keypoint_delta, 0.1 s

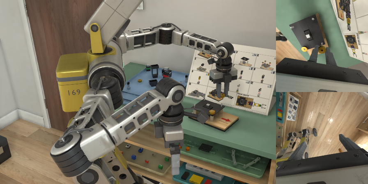R 59 627 793, 0 100 0, 9 0 -100, 110. L 335 758 1382, 0 100 0, 96 0 27, 24. Base. Camera 876, -3 46 89, 100 6 0

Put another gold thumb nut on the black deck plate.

L500513499488501499512501505 B500500500
